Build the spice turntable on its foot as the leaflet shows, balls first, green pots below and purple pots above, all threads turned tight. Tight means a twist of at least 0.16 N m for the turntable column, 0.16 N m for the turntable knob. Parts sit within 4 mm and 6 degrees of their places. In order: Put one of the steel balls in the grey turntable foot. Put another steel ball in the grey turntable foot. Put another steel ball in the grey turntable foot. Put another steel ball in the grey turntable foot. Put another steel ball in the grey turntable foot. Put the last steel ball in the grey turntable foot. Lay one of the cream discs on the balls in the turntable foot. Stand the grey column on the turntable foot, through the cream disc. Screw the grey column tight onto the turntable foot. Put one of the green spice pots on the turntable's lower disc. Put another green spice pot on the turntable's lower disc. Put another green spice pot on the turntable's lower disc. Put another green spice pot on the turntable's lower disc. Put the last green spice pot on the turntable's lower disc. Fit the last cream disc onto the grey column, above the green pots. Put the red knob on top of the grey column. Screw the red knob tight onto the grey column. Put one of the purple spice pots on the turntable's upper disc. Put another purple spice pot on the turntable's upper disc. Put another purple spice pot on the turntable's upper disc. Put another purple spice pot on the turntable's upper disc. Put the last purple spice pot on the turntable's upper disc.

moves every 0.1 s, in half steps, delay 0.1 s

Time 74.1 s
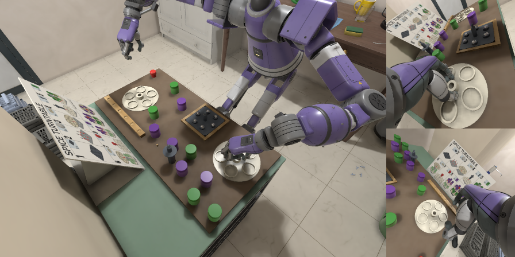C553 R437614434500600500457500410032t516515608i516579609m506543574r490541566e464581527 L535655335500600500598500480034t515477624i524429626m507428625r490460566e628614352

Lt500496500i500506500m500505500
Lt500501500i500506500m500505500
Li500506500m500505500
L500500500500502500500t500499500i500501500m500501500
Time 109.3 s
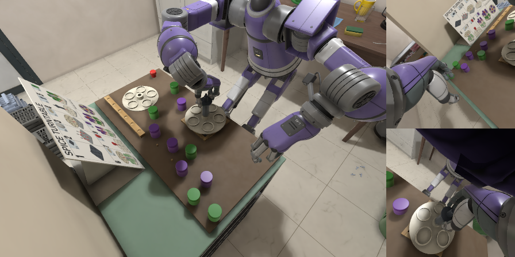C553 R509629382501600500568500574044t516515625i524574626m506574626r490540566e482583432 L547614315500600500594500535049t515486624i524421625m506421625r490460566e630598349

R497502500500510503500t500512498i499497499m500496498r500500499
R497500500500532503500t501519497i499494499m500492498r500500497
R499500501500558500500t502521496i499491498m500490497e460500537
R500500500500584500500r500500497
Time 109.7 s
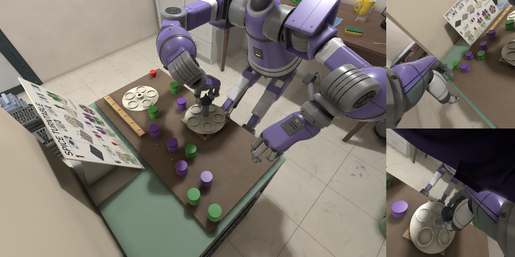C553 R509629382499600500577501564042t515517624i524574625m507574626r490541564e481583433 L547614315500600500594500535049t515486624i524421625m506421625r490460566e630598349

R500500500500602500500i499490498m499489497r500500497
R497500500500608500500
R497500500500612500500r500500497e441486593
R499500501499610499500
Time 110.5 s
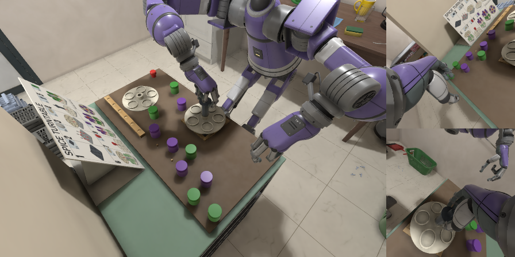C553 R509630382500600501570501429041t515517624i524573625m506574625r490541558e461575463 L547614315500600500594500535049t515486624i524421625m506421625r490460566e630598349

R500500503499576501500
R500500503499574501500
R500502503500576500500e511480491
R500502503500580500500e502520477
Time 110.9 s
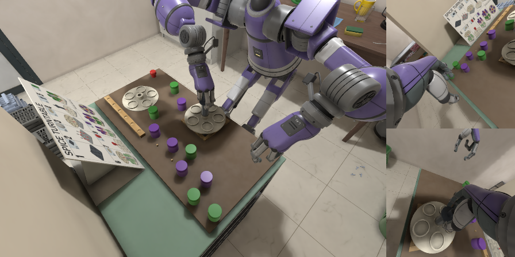C553 R509629382500600501522501402041t515517624i524573625m506574625r490542556e465560466 L547614315500600500594500535049t515486624i524421625m506421625r490460566e630598349

R499502501501590501500
R500502500501600501500
R501502501500606503500e550478423
R501500501500608503500
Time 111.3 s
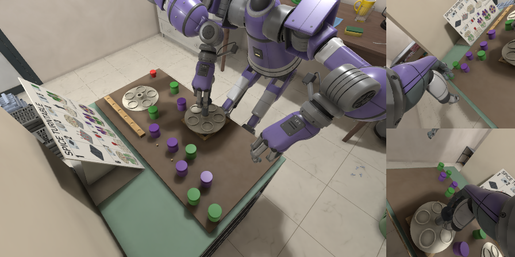C553 R509630382501600501456501410041t516518624i524574625m506574625r490542556e467561459 L547614315500600500594500535049t515486624i524421625m506421625r490460566e630598349

R500500500501610501500e566484417
R500500500501610501500
R501500501502588504500
R501500501503546503500
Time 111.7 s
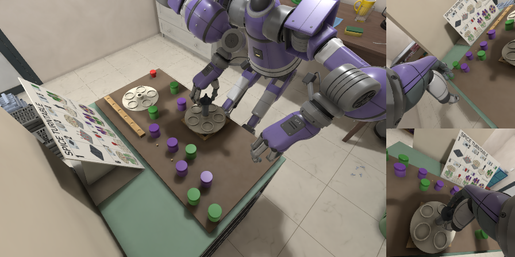C553 R509630382501600500405501467041t516518624i524574625m506574625r490542556e480559442 L547614315500600500594500535049t515486624i524421625m506421625r490460566e630599349

R501500501501516501500
hold
hold
R500500500500498500500t502511498i499494499m500494498
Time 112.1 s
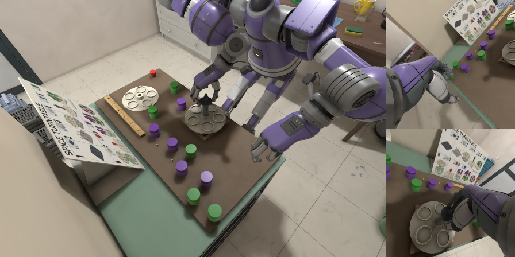C553 R509630382500600500402500480041t516518624i524574625m506574625r490542556e483559438 L547614315500600500594500535049t515486624i524421625m506421625r490460566e630599349

Rt500501500i500499500m500499500
R500500500500494500500t500499500i500501500m500501500
R501500499500484500500t500499500i500502500m500502500
R500500500500450500500t500498500i500502500m500502500e473492532
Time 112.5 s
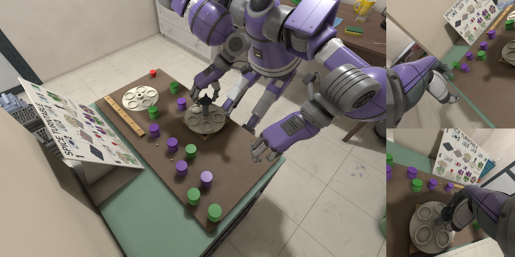C553 R509630382500600500403500476044t517516624i524575625m506575626r490542556e483559438 L547614315500600500594500535049t515486624i524421625m506421625r490460566e630599349

R500500500500412500500t500497500i500502500m500502500
R499500501500392500500t500496500i500504500m500503500e436504577
R499500501500386500500t499498500m500504500r500499503
R500498500500388497500r500499505e442518586
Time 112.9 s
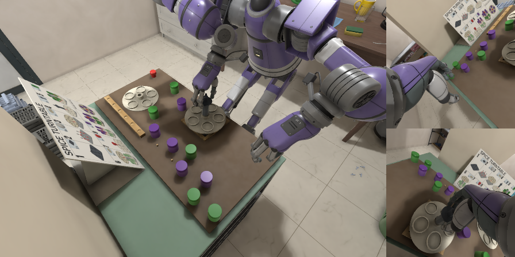C553 R509630382500600501436501423051t516513624i524579625m506578626r490542556e474559449 L547614315500600500594500535049t515486624i524421625m506421625r490460566e630598349

R500498500500390497500t499501500r500498507
R500498500499402499500r500499506e470510559
R499500501499414499500m501500500r500499505
R499498499499420499500
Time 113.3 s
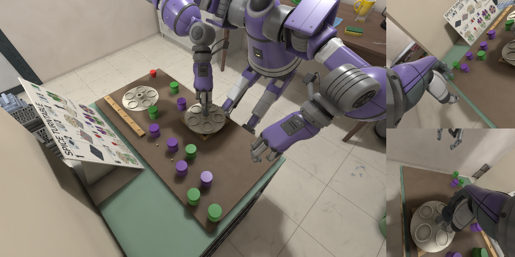C553 R509630382499600501505501400052t516513624i524580625m506581626r490540564e465563464 L547614315500600500594500535049t515486624i524421625m506421625r490460566e630598349

R497500497499424499500
R498500496499424499500e480576498
R499500499500418500500e485604481
R499502501501406499500
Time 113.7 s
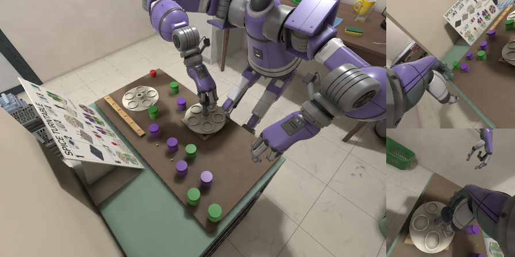C553 R509630382499600500558501419052t516513624i524580625m507581626r490540566e461572466 L547614315500600500594500535049t515486624i524421625m506421625r490460566e630598349

R500502500501398499500
R501500499500390500500
R501500499499390501500
R500500500500388500500e556502410
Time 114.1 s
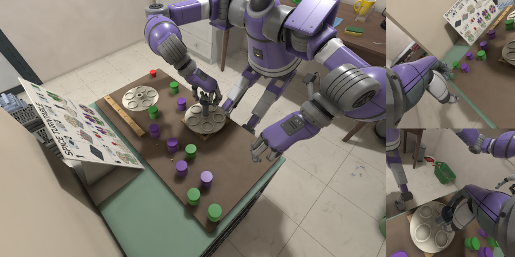C553 R509630382500600500598500480052t516513624i524580625m507581626r490540566e463587455 L547614315500600500594500535049t515486624i524421625m506421625r490460566e630599349

R500500500501386501500t499503500i500497500m500496500e567484407
R501500499500386503500t499505500i500495500m500494500
R501502499500396503500t500505500i500495500e571472427
R500500500502430504500t500504500i500495500m500494500
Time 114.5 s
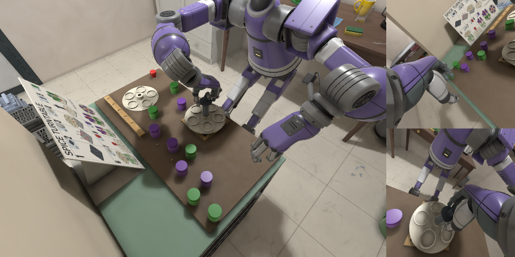C553 R509630382502600499582499558045t515516624i524577625m507576626r490540566e476587437 L547614315500600500594500535049t515486624i524421625m506421625r490460566e630598349

R499498501502468504500t500499500i500495500m500497500
Rt500505500i499497500m500497499
R497500500500504503500t500513498i499495499m500495498r500501498
R499500499500526503500t501521496i499493498m499492497r500500497
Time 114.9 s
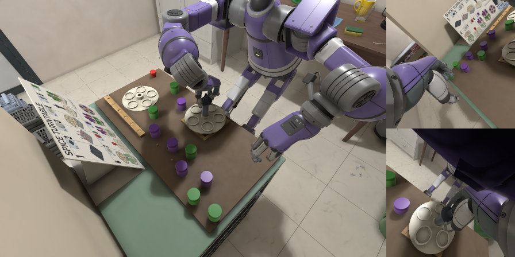C553 R509630382501600500567500574043t515516625i524574626m507574626r490540566e483584431 L547614315500600500594500535049t515486624i524421625m506421625r490460566e630598349

R499500499499550501500i499492498e467498529
R500498500499576501500t502520496i499490498m499489497r500500497
R499498501500598500500m500489497r500500497
R499498501500610500500
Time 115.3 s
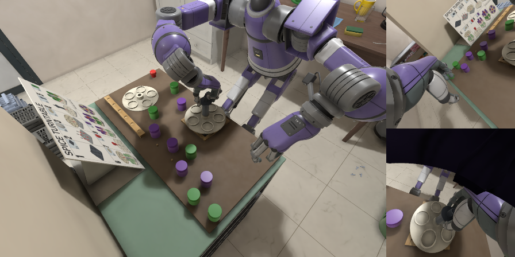C553 R509630382499600500591501541041t514518624i524574625m506574625r490540562e476584437 L547614315500600500594500535049t515486624i524421625m506421625r490460566e630599349

R499498499499614499500r500500497e438492590
R500500500499610499500
R499498501499610499500
R499498501499600499500r500501498e476450567
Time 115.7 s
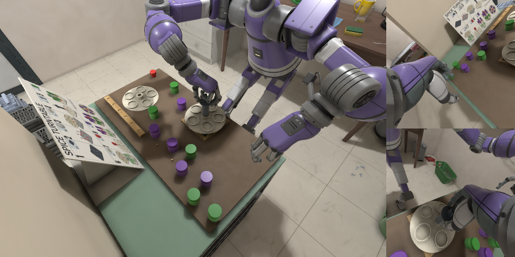C553 R509630382499600501592501462041t514518624i524574625m506574625r490540559e464583455 L547614315500600500594500535049t515486624i524421625m506421625r490460566e630598349

R500498500499594499500
R500498500499590499500
R501500501500582500500t503520496r500501499
R500500503500578500500e516448501
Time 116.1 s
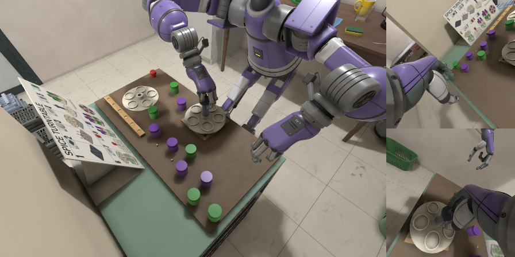C553 R509630382500600501548501412041t514518624i524574625m506574625r490541557e461571466 L547614315500600500594500535049t515486624i524421625m506421625r490460566e630598349

R501500501499582501500e507490490
R500500500499590501500r500501499e503522473
R500500500500598500500
R500500500501604501500
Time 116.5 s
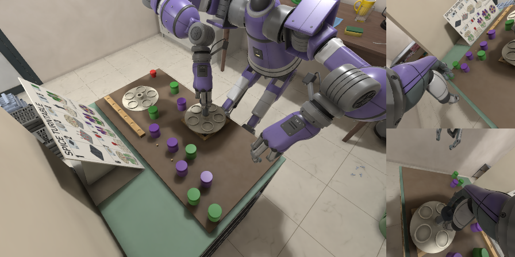C553 R509630382501600501487501401041t514518624i524574625m506574625r490543556e463568464 L547614315500600500594500535049t515486624i524421625m506421625r490460566e630598349

R500500500500606503500e551476419
R500500500500610503500
R501498501501610501500e565484416
R501498501501610501500e572484420
